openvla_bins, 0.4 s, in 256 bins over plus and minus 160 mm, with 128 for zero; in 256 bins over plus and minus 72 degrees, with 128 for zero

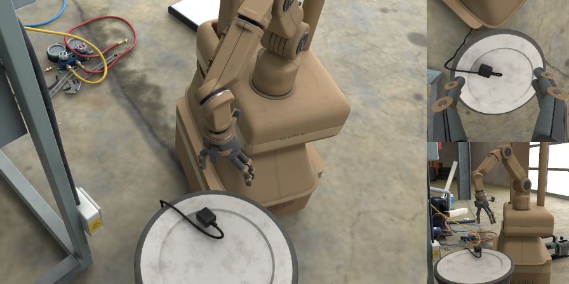R 27 64 947, 11 63 77, 92 23 -33, 96, tips 0 -55 123, 10 56 124, -10 56 124. Camera 1266, 9 -62 -78

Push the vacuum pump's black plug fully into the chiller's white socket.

106 141 144 127 174 160 213 128 131 128 128 123 128 128 123 128
